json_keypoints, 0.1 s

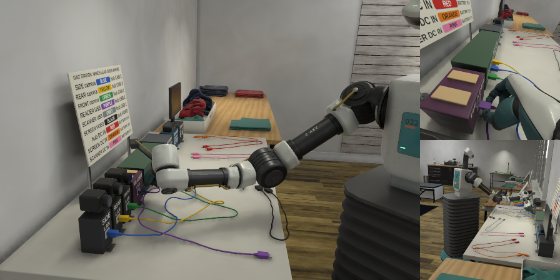R 514 -627 854, 32 -41 -86, -77 -64 2, 7, tips 14 32 123, 16 63 126, 6 45 62, -10 43 56, -22 42 50. Base. Camera 969 281 1325, -60 -75 -28, -78 62 2
{"arm": {"points": [476.0, -578.4, 957.0, 524.3, -618.5, 853.8, 503.5, -635.6, 854.2], "thumb": [13.6, 32.2, 123.4], "index": [16.3, 63.1, 125.9], "middle": [6.3, 45.1, 62.4], "ring": [-10.0, 42.8, 55.5], "little": [-21.8, 41.6, 50.4]}, "base": [0.0, 0.0, 0.000]}

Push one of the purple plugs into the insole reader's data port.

{"arm": {"points": [474.9, -577.0, 961.0, 525.8, -614.9, 857.7, 499.8, -636.2, 858.2], "thumb": [14.1, 27.1, 123.9], "index": [15.7, 66.8, 125.4], "middle": [6.3, 44.1, 66.9], "ring": [-10.0, 41.3, 59.0], "little": [-21.8, 40.6, 53.4]}, "base": [0.1, -0.1, 0.000]}
